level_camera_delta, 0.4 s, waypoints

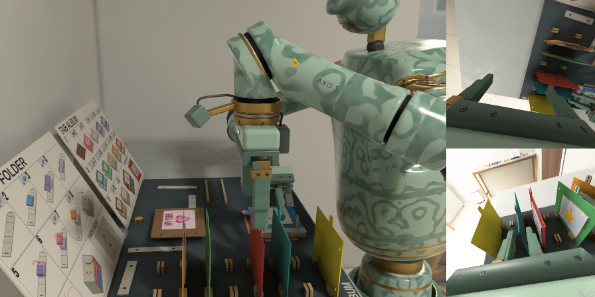R 104 371 842, 7 44 -90, -100 0 -7, 24. L 46 245 599, 0 100 1, -6 -1 100, 110. Base. Camera 1266, 0 26 96, 100 0 0

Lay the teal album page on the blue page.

R500501499500500500476 L500500500 B500500500
